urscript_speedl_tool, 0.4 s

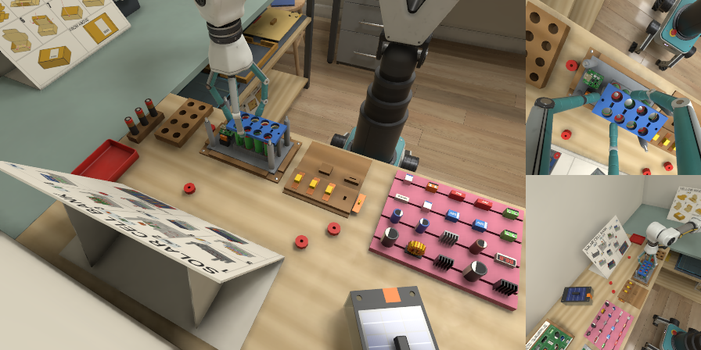R -81 497 538, 2 100 -1, 88 -2 -47, 61, tips 0 -33 199, 34 20 199, -33 19 199. Base. Camera 1409, -5 79 61, 100 7 0

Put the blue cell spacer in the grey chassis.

speedl(in_tool([0.000, 0.001, 0.015, 0.00, 0.00, 0.00]), a=5)
rq_move(187)
set_thumb([0.000, -0.008, 0.002])
set_index([0.030, 0.005, 0.004])
set_middle([-0.030, 0.006, 0.005])
set_base([0.000, 0.000, 0.000])
